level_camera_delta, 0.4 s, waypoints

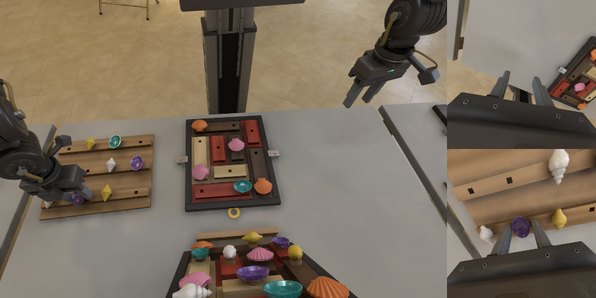R -378 568 221, 0 100 0, 99 0 12, 43. L 345 413 419, 0 100 0, -95 0 -32, 47. Camera 1393, 1 84 54, 100 -1 0

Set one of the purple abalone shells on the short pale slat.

R500504500500500500487 L500500500
